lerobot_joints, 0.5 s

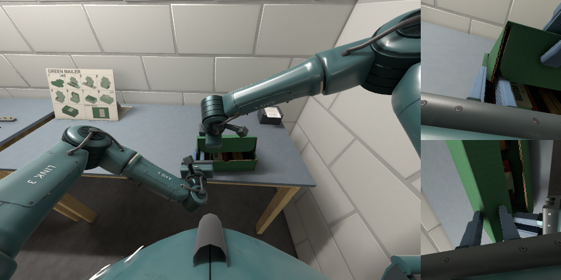R joints 114 11 -120 102 -103 62 6, 505 -12 157, 49 -1 -87, -87 1 -49, 28. L joints 78 14 -126 107 -13 -99 125, 509 46 88, 99 0 -10, 1 -100 1, 16. Torso joints 376. Base. Head 0 42. Camera 112 0 511, 74 0 -67, 0 -100 0
{"right_j1.pos": 114.2, "right_j2.pos": 11.2, "right_j3.pos": -119.6, "right_j4.pos": 101.8, "right_j5.pos": -102.5, "right_j6.pos": 61.9, "right_j7.pos": 5.9, "right_grip.pos": 26, "left_j1.pos": 78.3, "left_j2.pos": 14.4, "left_j3.pos": -126.5, "left_j4.pos": 107.1, "left_j5.pos": -13.2, "left_j6.pos": -98.9, "left_j7.pos": 124.8, "left_grip.pos": 14, "t1.pos": 376.1, "forward.pos": 0.0, "left.pos": 0.0, "turn_left.pos": 0.0, "pan.pos": -0.1, "tilt.pos": 42.1}

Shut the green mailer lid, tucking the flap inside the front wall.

{"right_j1.pos": 113.2, "right_j2.pos": 8.0, "right_j3.pos": -124.2, "right_j4.pos": 108.5, "right_j5.pos": -118.9, "right_j6.pos": 63.8, "right_j7.pos": 23.3, "right_grip.pos": 21, "left_j1.pos": 62.4, "left_j2.pos": 23.0, "left_j3.pos": -119.3, "left_j4.pos": 118.3, "left_j5.pos": -31.6, "left_j6.pos": -107.0, "left_j7.pos": 112.1, "left_grip.pos": 15, "t1.pos": 375.8, "forward.pos": 0.0, "left.pos": 0.1, "turn_left.pos": 0.0, "pan.pos": -0.1, "tilt.pos": 42.1}
